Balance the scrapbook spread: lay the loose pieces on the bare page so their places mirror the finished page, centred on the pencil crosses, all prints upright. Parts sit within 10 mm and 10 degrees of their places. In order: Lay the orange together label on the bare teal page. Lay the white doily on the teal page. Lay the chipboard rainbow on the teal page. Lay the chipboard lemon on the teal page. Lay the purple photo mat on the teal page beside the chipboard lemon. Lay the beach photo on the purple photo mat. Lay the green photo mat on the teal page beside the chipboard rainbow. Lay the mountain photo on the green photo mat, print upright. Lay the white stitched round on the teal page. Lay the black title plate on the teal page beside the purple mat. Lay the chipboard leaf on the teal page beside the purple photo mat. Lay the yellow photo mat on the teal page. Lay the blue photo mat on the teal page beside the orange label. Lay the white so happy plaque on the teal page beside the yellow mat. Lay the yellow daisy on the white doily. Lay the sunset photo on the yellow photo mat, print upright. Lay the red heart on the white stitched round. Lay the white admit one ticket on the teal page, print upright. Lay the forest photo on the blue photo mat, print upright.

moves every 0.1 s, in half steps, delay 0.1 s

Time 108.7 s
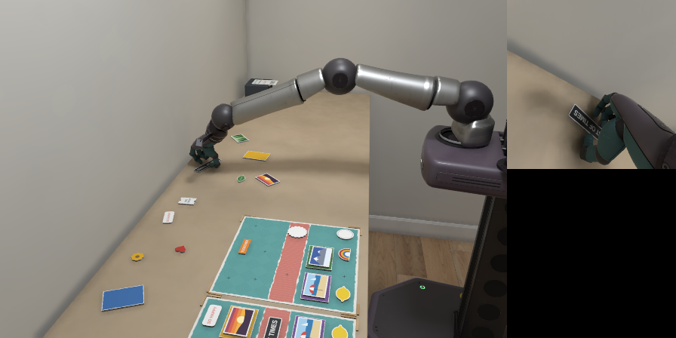C526 R461660588514597520418500557020t517523607i517571608m506543574r490540566l479539560e561577554

Ri500496500
Ri500497500
Rt500501499
Rt500499499
Rt500502499i501496499m500500499r500500499l500500499
Rt500503499i501495499m500500497r500500497l500500497
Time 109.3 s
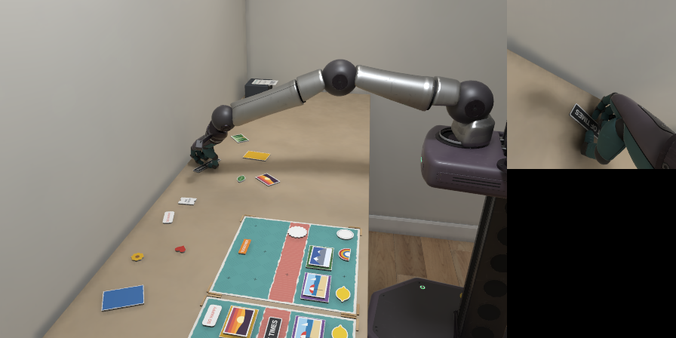C526 R461661588513597520418500557012t517527606i517565607m506543574r490540566l479539560e561578554

hold
Rt500504499m500500497r500500497
R504498499i500494498m500500497r500500497l501501498
R504494499t501505498i501494498m500500497l501501498
R504486501t500506498i501493498m500500497r500500497l501501498
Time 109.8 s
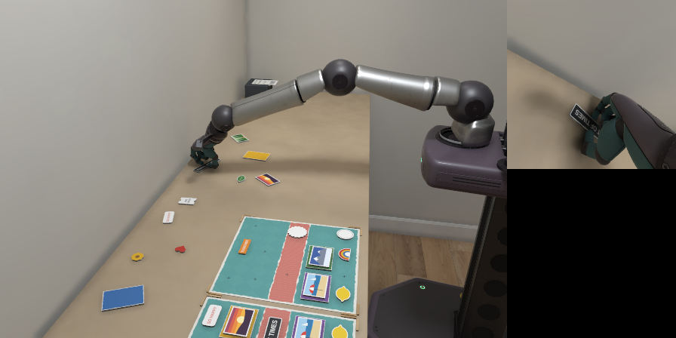C526 R461661588513597520418500557011t517528607i518565608m506543570r490540562l479540556e561578554

R504480501t500505498m500500497r500500497l500500498
R504480501t500503498i501496498m500500497l500500498
Rt500502498i501496498m500501498r500501499
Rr499502500l500501499
Rt500502499
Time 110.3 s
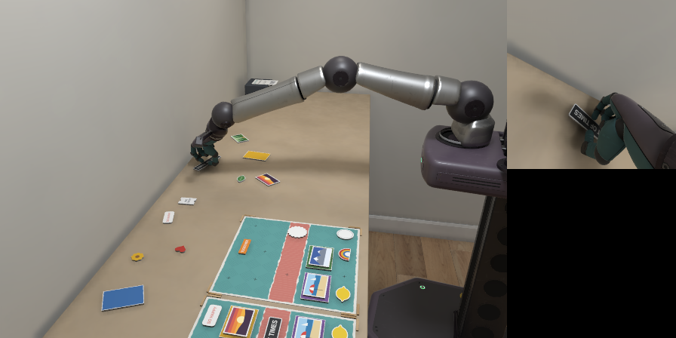C526 R461658588514597520418500557011t518528607i518565608m506544566r491540559l479540553e561575554

Rm500500501
hold
hold
R505486495502498500500l500499501
R509476482504492499500
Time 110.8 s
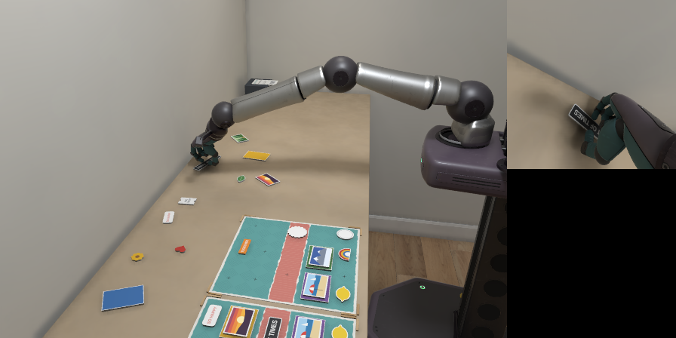C526 R461658588514597520418500557011t518528607i518565608m506544566r490542559l478541553e561575554

R520468453507478498500
R534470422510464494500
R548474391512448493500
R559478366516438494500
R566480354516430496500e544398433
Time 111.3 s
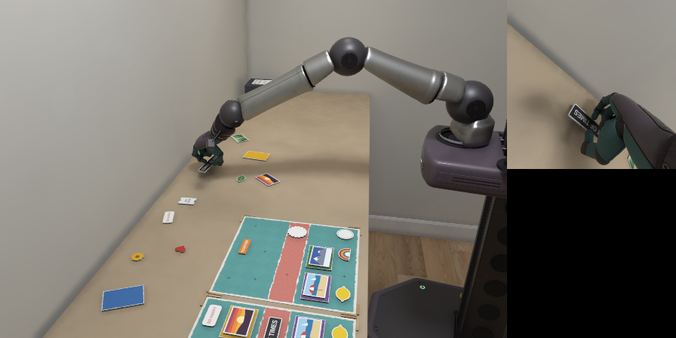C526 R466653575511595528408499538011t518528607i518564608m506544566r490542559l478540554e564562548

R569484348516424496500e548408432
R571486349515420498500e550420434
R571490351513416499500e549434428
R571492351510412501500e549444420
R570494353508408500500e550460401
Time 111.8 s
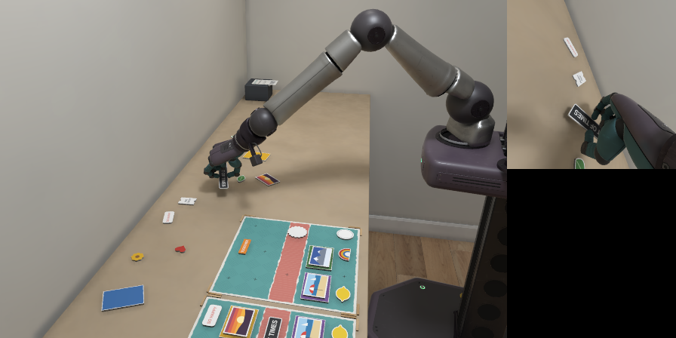C526 R479650545493591541401499484011t518528607i518564608m506544566r490542559l478540554e574543533

R572498353506404501500t500503498e548474399
R574502354502400499500t500504498i501495498m500500499r500501499l501501499e540482423
R573502358498394500500i501494498m500500498r500501498l501501498e526486463
R568502360497388497500t500505497i501493497m500500497
R566506360495382495500t500506497m500501498r500501498l500501498
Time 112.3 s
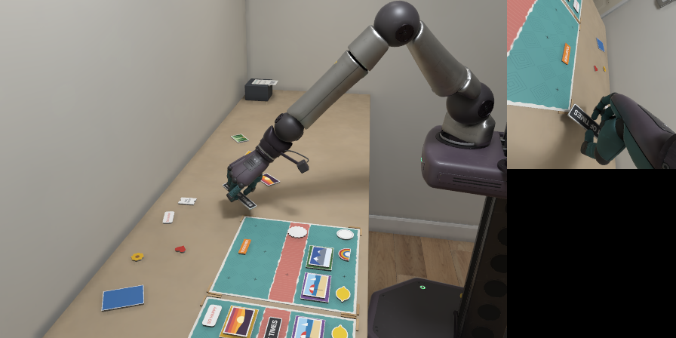C526 R492650515467590529435501424011t518528607i518564608m506544565r490542558l479541552e584537516

R564506360496378493500
R562508359497372489500m500501499
R561510359500368485500r500500499
R559512358502364484500
R556514359506362483500
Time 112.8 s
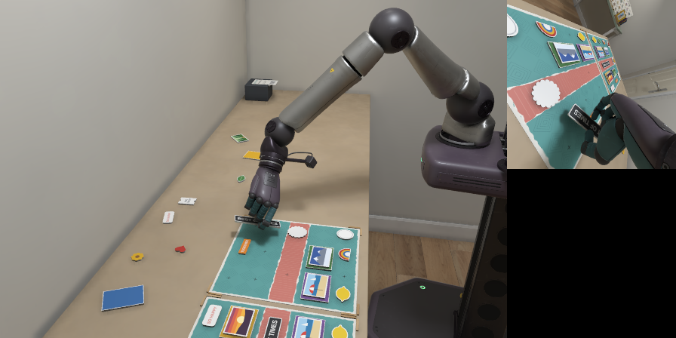C526 R504651484462592494517501402012t518528607i518565608m506545563r490543556l478542551e581541515

R555514365508366484500
R551514371512370486500
R546516384511386490500
R540516399510402492500
R531518427507430496500
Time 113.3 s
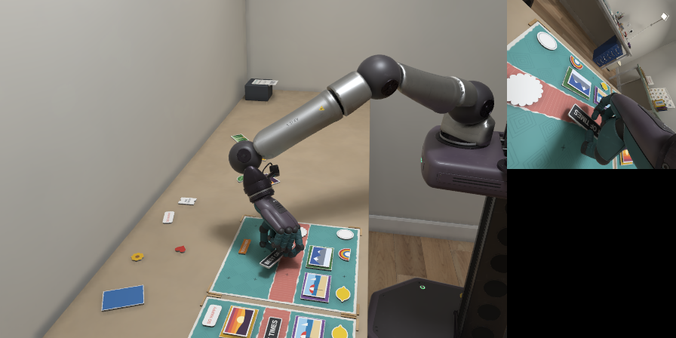C526 R516655456486596477588501453012t518528607i518565608m506545563r490543556l478542551e573564503

R522518454505456497500
R512520478500478498500
R506522491t500505497
R504520499t499503498i500495498
R502514500t499502499i500497499m500499501r500500501l500500501
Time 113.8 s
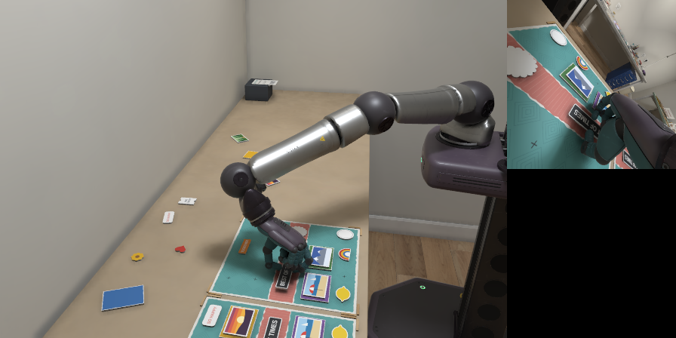C526 R519659448495597477598500478012t518528607i518565608m506545563r490543556l478542551e571583497

Rt500501500i500499500m500500501r500500501
Rt500499500i500501500m500501500r500500499l500500499
Rt500497500i500503500m500501499r500500499l500500499
hold
Rt500497500
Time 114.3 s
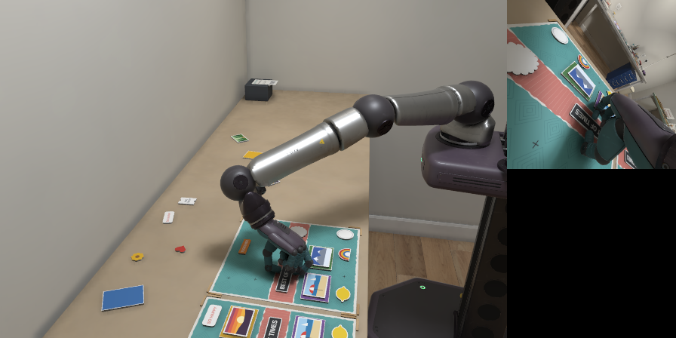C526 R519661448495597476598500478014t518527607i518565607m506546563r490543556l478542551e571585498

hold
Ri500503501
R504498501
Ri500503502
hold
Rt500501500i499503502
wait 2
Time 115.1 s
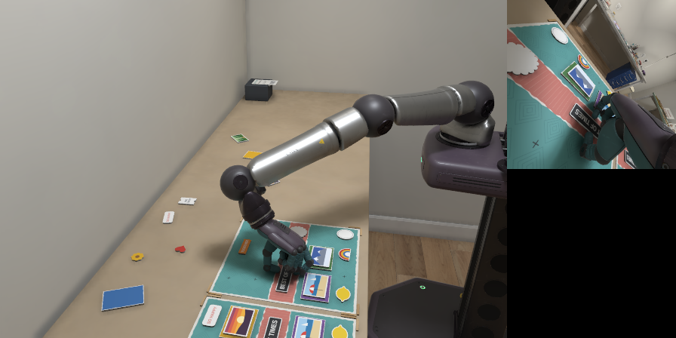C526 R519660448495597476598500478017t518525607i518567608m506546563r490543556l478542551e571585498

R504492501
R503482503500502502500t499497500i499507501m500499502r500499502l501500501
R504472507500508502500i499508501m500499505r500497503l501499504
R504464517500516502500i499503499m500499506r500498506l501497504
R506468534498534501500i500499499m500500506r500499504l500499504
R507472553495552503500i500497499m500500506r500500503
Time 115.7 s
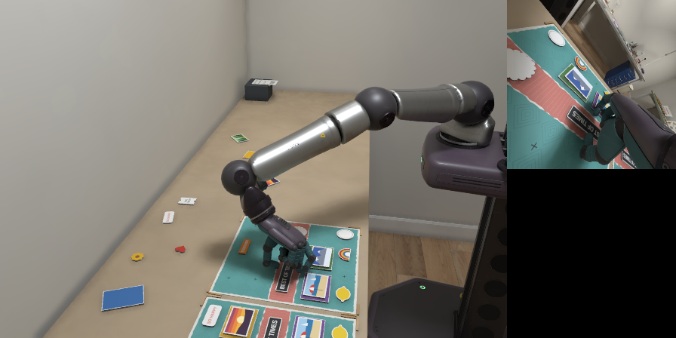C526 R519657449493597477597500474022t517523606i516575609m506545567r490540559l478541554e572579497

R510478568493570504500m500499505r500500502l500500502
R511480587493586504500m500499504r500500502
R512482600492602506500r500500502l500500502
R510482616494616507500r500500502
R509482626496628507500r500500502l501500502
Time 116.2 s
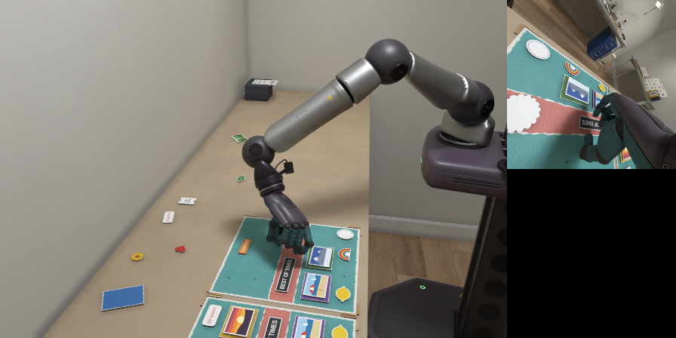C526 R519653463480596479573500432020t517522607i517572608m506544574r490540563l478540557e578552504

R505486635499632506500r500500502
R502490641499634504500
R493494641501630502500r500500501l500499501
R487494641500626500500
R478496637500618498500
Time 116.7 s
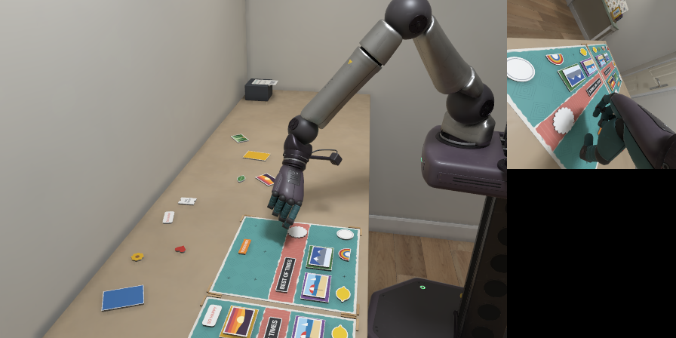C526 R518650490466594503491499400020t517522606i517572608m506544574r490540566l479540559e590531514

R471500637497612495500
R462502635496606493500
R455504635492600492500
R448504633488594491500
R441506634484588492500
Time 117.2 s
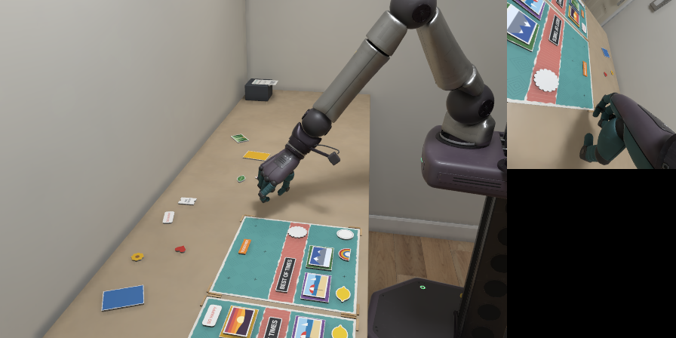C526 R512650518482596523422500437020t517522606i517572608m506544574r490540566l478539559e592528518

R435508634479582493500
R431510635476578496500
R431510633474572498500
R433512625473566501500
R441512609477554502500e473544615
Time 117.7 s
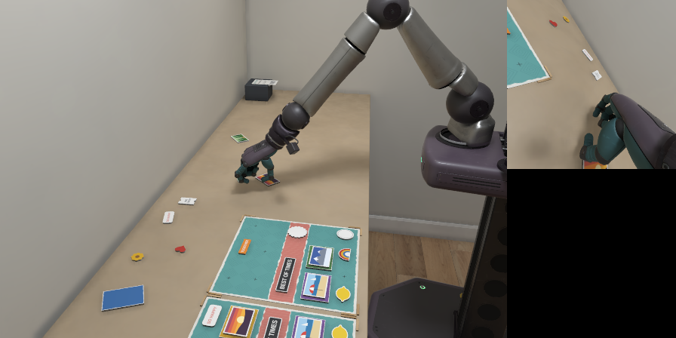C526 R500653545499599514400500491020t517522606i517572608m506544574r490540566l478539559e583532541

R453514589481544503500
R468516562487530503500
R482518539491518502500
R491514518
hold
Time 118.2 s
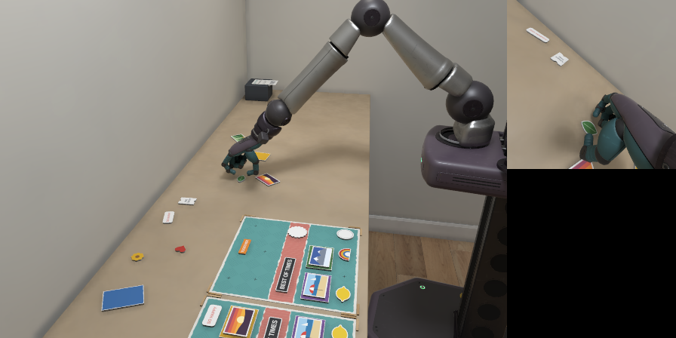C526 R491656562500600501402500520020t517522606i517572608m506544574r490540566l478539559e579539558

R501502502
hold
hold
hold
R502508500500502500500
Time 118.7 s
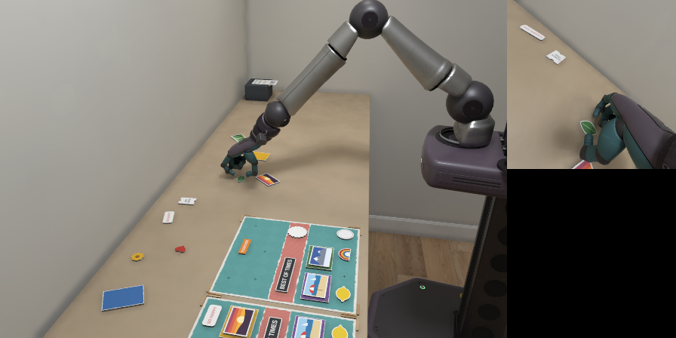C526 R490657563500600500402500522020t517522606i517572608m506544574r490540566l478539559e578540558

R502518500
R502524500
R502520500t501505500i501495500
R502512500
Ri501495500
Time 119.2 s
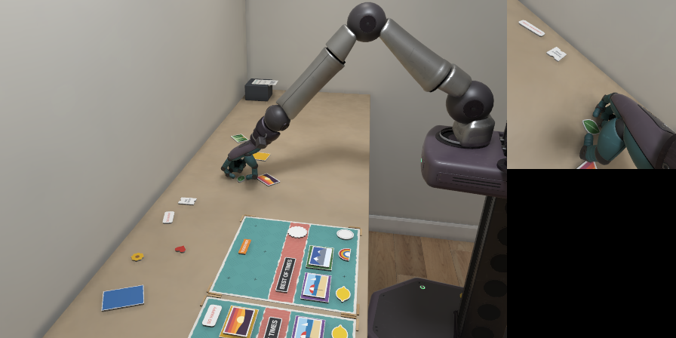C526 R490660562500600500403500522019t517523607i517571608m506544574r490540566l478539559e576542556

R501502502t500502500i500496500
hold
Rt500501500
Rt500499500i500499500
Rt500501499i501497499m500500498r500500499l501500499
Rt500502499i501496499m500500497r500500497l501500497
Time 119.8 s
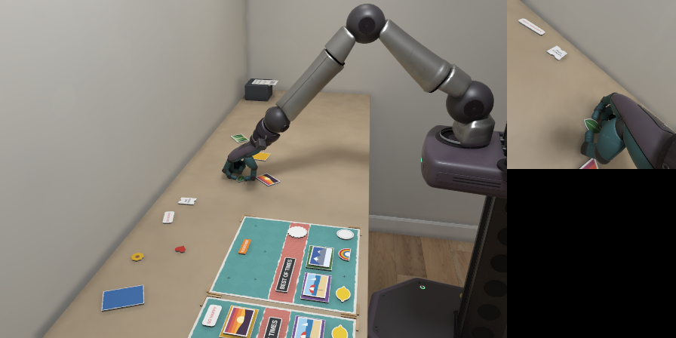C526 R490661563500600500403500522012t517527607i518565607m506544574r490540566l478539559e576543555

Rt500503499i501496499m500500497
Rt500504499i500495499m500500497r500500497
R504496501t500504498i500494498m500500497r500500497l500500498
R504492501t501505498i501493498m500500497l500500498
R504484501t500506497i501492497m500500497r500500497l501501498
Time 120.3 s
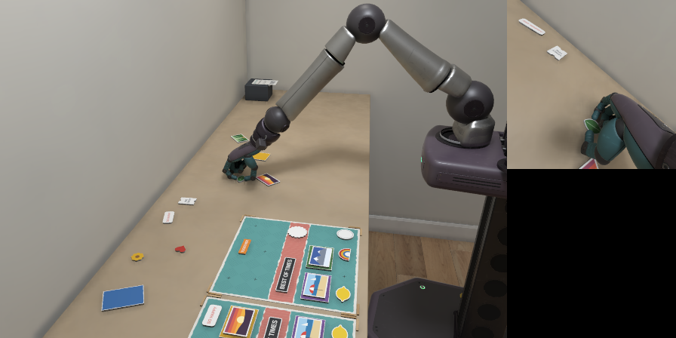C526 R490661563500600500403500522011t517528607i518564608m506544569r490540562l479539556e576543555

R502478500m500500497r500500497l501501498
R502480500
Rm500500497r500501498l500500498
hold
hold
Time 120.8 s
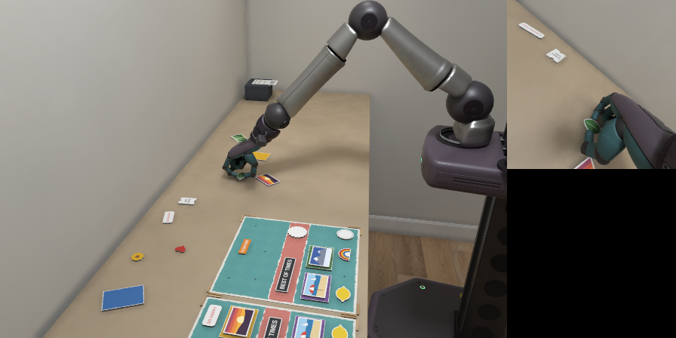C526 R490658562500600500403500523011t518528607i518564608m506544565r491540558l479540553e577541557

Rm500501498r499501498l500501499
hold
R505492497
R508480492500500502500
R518470469r500502499l500501499
R534466440
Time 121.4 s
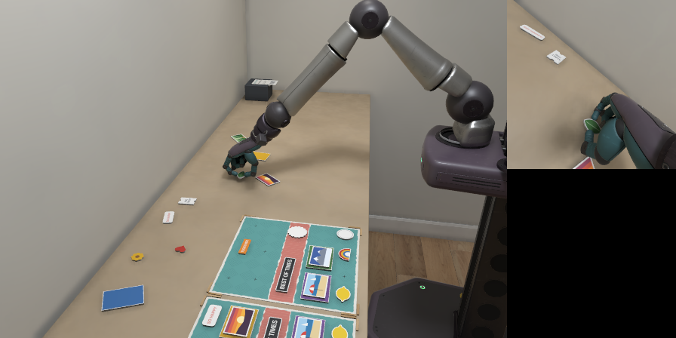C526 R491657562500600500403500523012t518528607i518564608m506545563r490541557l479541552e578540557

R549470405
R564474378
R574478362
R579480353
R580484353
